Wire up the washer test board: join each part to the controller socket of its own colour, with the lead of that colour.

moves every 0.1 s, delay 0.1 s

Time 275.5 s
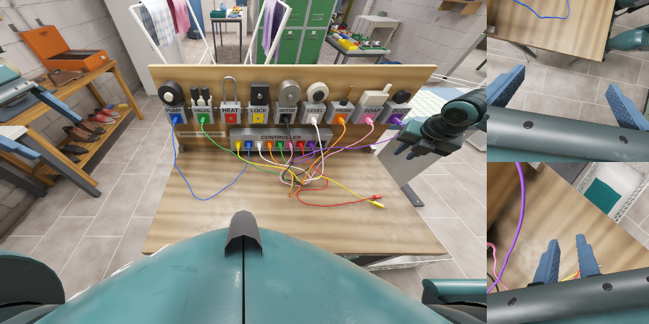C549 R629593339524592529576501435023e633536250 L400557317544590500500500400110e381489244 E500549

R491515483501518499500
R492515483500518499500
R491515483500517499500
R491515483501517499500
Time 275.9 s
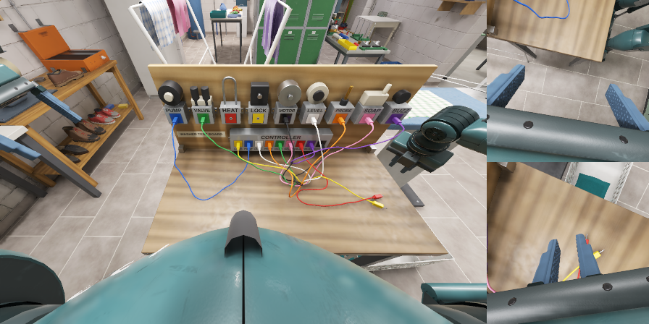C549 R625600332533592523556501417023e633537250 L400557317544590500500500400110e381489244 E500549

R492516484501517499500
R493521486501517498500e499500510
R494525490501515496500
R496527494501512495500
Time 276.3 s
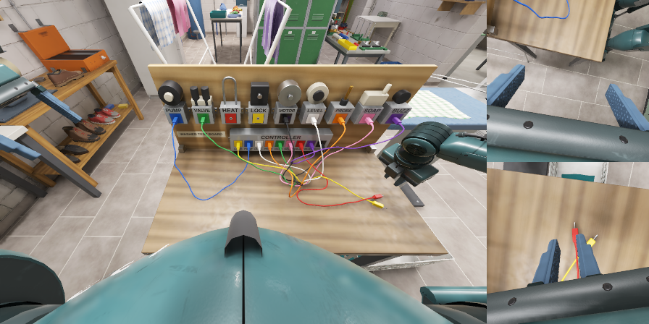C549 R622608325539591514533501406023e632538252 L400557317544590500500500400110e381489244 E500549

R498528495501510494500
R499522498501507495500
R500515500501504497500
R500508500
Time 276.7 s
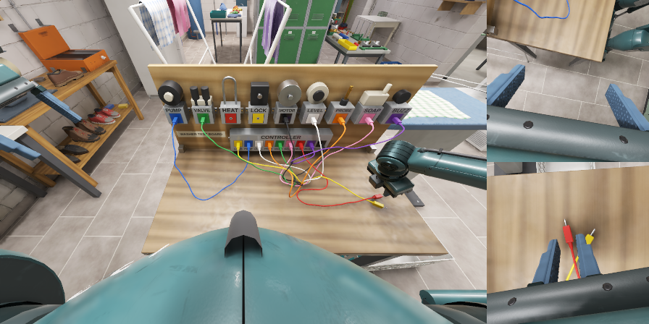C549 R621619323548587509518500402023e630541260 L400557317544590500500500400110e381489244 E500549

hold
hold
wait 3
R500499501
R500499502
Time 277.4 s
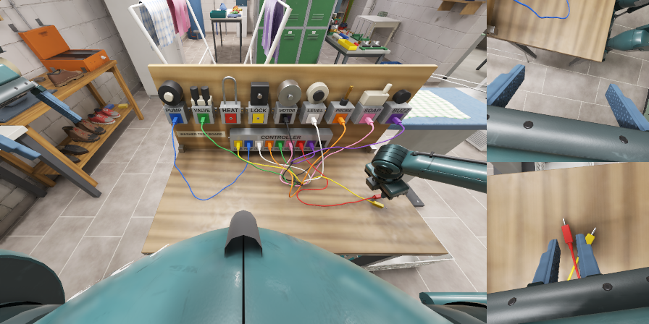C549 R621622323549587509517501401023e630542261 L400557317544590500500500400110e381489244 E500549

hold
hold
hold
R501504500
R503509501500499499500
